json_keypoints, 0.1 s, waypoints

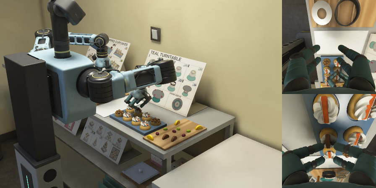R 468 51 54, 1 27 -96, -100 4 0, 19, tips 19 -17 109, 19 17 109, -19 17 109, -19 -17 109. L 413 255 165, 0 0 -100, 100 -1 0, 43, tips 19 30 131, 19 -30 131, -19 -30 131, -19 29 131. Base. Camera -552 -1180 774, 60 70 -37, 76 -65 -1
{"right": {"points": [467.2, 17.9, 169.1, 487.8, 49.8, 53.6, 449.2, 51.6, 53.7], "thumb": [18.6, -17.4, 108.7], "index": [18.6, 17.3, 108.7], "middle": [-18.6, 17.2, 108.8], "ring": [-18.6, -17.1, 108.8]}, "left": {"points": [412.7, 254.7, 285.1, 444.5, 254.5, 165.1, 381.0, 254.8, 165.0], "thumb": [18.9, 29.9, 131.1], "index": [18.6, -29.8, 131.3], "middle": [-18.6, -29.7, 131.1], "ring": [-18.6, 29.4, 131.2]}, "base": [0.0, 0.0, 0.000]}

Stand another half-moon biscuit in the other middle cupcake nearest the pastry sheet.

{"right": {"points": [437.7, -69.0, 173.8, 471.6, -51.3, 58.4, 438.1, -31.1, 58.3], "thumb": [18.6, -16.8, 108.7], "index": [18.6, 17.4, 108.8], "middle": [-18.6, 17.2, 108.4], "ring": [-18.6, -17.2, 108.4]}, "left": {"points": [412.3, 253.6, 286.0, 444.0, 254.0, 166.1, 381.2, 253.4, 165.9], "thumb": [18.9, 29.3, 130.4], "middle": [-18.6, -29.4, 131.1], "ring": [-18.6, 29.2, 131.2]}, "base": [0.9, -0.8, 0.001]}
